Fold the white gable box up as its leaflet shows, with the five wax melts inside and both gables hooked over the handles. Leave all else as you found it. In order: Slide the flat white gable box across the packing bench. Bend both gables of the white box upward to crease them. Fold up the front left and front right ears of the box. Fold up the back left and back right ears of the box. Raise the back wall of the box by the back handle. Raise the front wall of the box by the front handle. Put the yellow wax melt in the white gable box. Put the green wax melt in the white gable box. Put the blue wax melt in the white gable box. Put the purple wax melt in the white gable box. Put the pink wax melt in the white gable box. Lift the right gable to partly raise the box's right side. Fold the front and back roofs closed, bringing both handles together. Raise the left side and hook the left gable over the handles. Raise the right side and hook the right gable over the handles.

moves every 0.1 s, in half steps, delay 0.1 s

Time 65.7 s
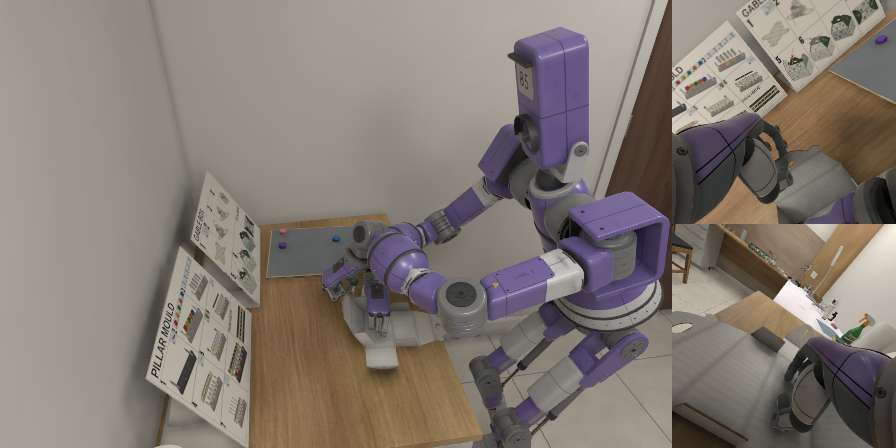C533 R527738481500599486502486401012t516527605i517565608m506544574r490541566e579703558 L501707482518598500598482502000t519458606i523445608m507455563r490458556e559660419

Rt501496501 L530490501501500480500
L524496499500500482500e497492503
L518498500500500484500e497490503
Rt502496502 L513500500500502487500t500493496i498507496r500499500
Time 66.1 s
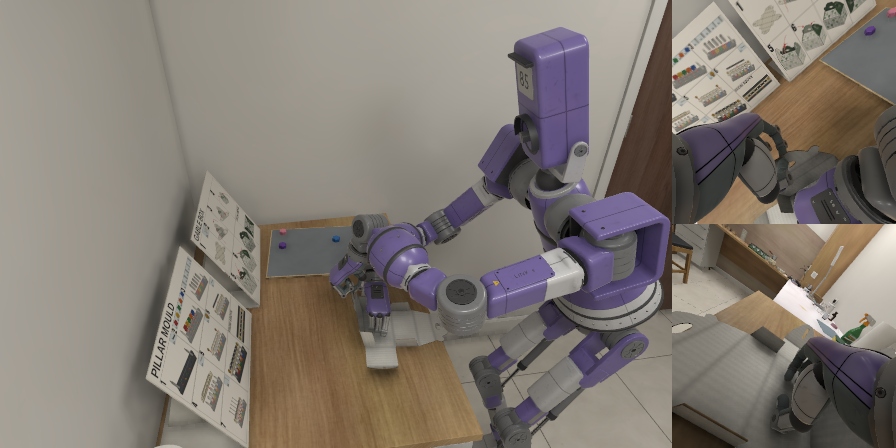C533 R527738481500599487502487401014t517526605i517565608m506544574r490541566e579703558 L508705482531595500595469502000t519458606i523445608m507455563r490458556e559658419

L503502500500502497500t500498499i499502499r500499500
L493502499501500506500t500501500i500499500r500501500
Rt501496501 L486502499501500508500t500502500i501498500r500501500
L484502500501500508500t500503500i501497500
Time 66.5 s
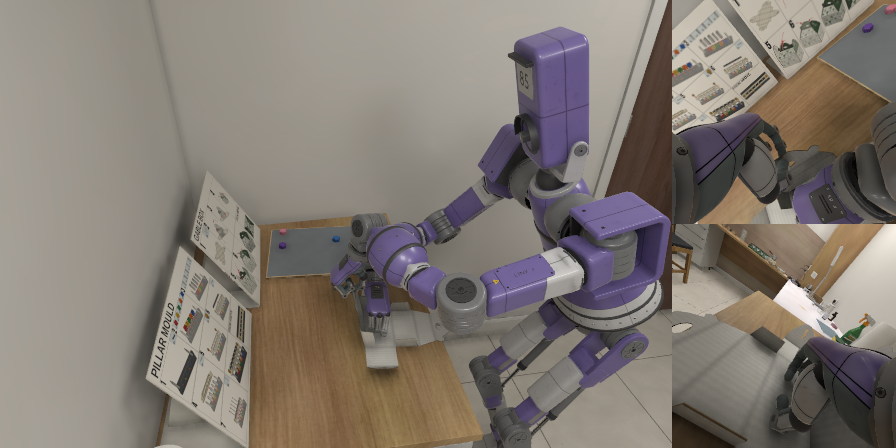C533 R527738481500599486502486401014t517525605i517565608m506544574r490541566e579703558 L508705482532595501595468502000t519459606i522444608m507455563r490458556e559658420

Rt501495501 L483500499500500510500t500503500i501497500
L483498499500500510500t500508502i499493500m500501504r500501504
L489498501t499510502i497492500m500501506r500501505
Lm500500506r500501505
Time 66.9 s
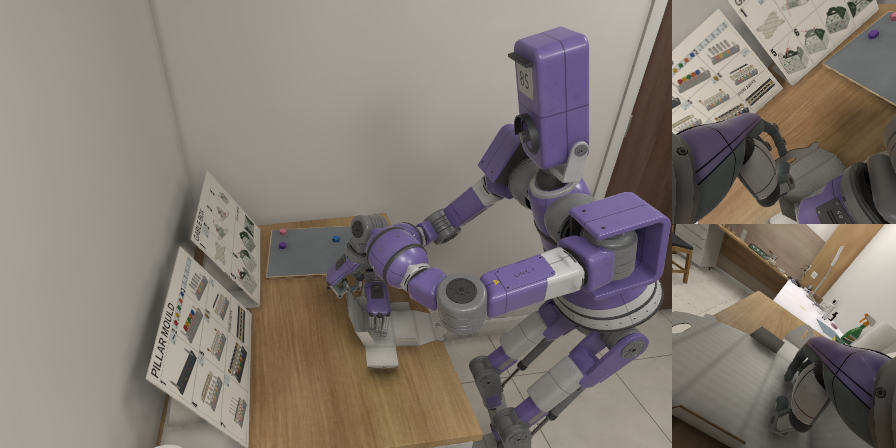C533 R527738480500599486502487401016t517524605i517565608m506544574r490541566e579703558 L504705481526597500597474502003t519465607i523438608m507456565r490459558e559658419

Lt499505500i497497500m500500506r500501506
Lt499502499m500500505
Li498500500m500501504
hold
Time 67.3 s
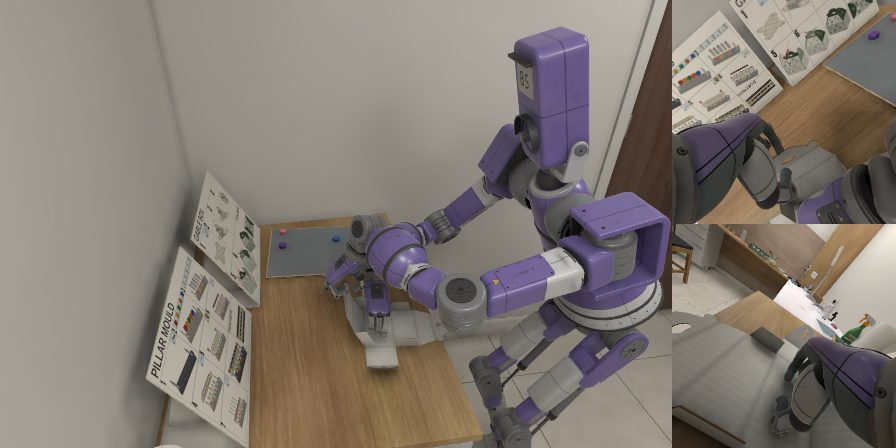C533 R527738480500599486502486401016t517524605i517565608m506544574r490541566e579703558 L504705482526597500597474502011t518471607i519434608m507456572r490460565e559658420

Lm500500501r500500501
hold
hold
Lm500500501
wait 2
L506478492500500497500
L518456484
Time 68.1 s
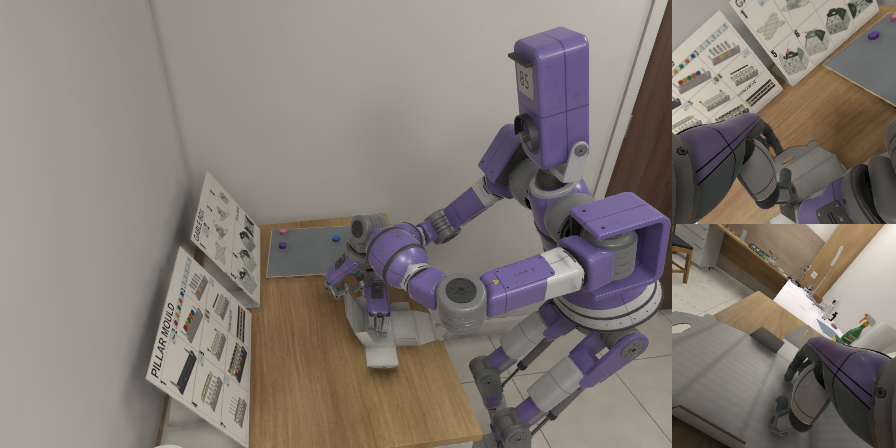C533 R527738480500599486502486401016t517524605i517565608m506544574r490541566e579703558 L504705481526597500597474502012t517471607i518434608m507456575r490460566e559658420

L537452471499500494500
L556462460500500490500i500501500
L571476457500500490500e519494441
L584492460500500490500e525500438
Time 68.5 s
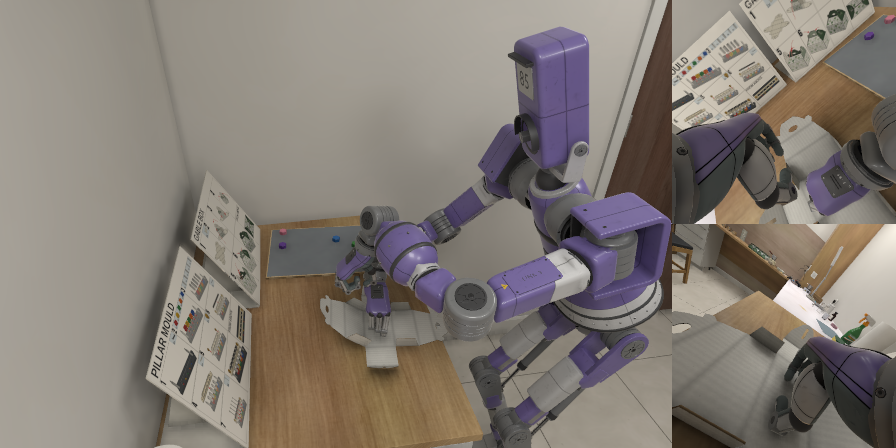C533 R527738481500599486502486401016t517524605i517565608m506544574r490541566e579703558 L514695475530595501595470502011t517471607i518434608m507456575r490460566e560655412

L592510472
L596526483
L597538491
L599546498500500500500
